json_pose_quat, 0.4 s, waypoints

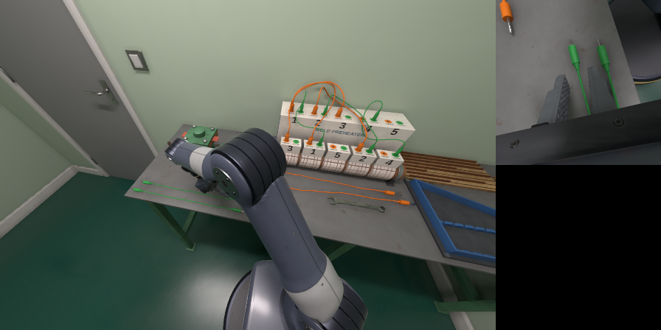R 340 316 921, -2 -64 -77, -100 2 0, 25. Base. Head 12 48. Camera 18 172 1453, 65 14 -74, 21 -98 0
{"arm": {"position": [0.340, 0.316, 0.921], "rotation": [0.244, 0.659, -0.671, 0.236], "gripper": 0.025}, "base": [0.000, 0.000, 0.000], "head": [0.209, 0.838]}

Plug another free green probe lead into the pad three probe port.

{"arm": {"position": [0.340, 0.305, 0.895], "rotation": [0.246, 0.661, -0.668, 0.237]}}
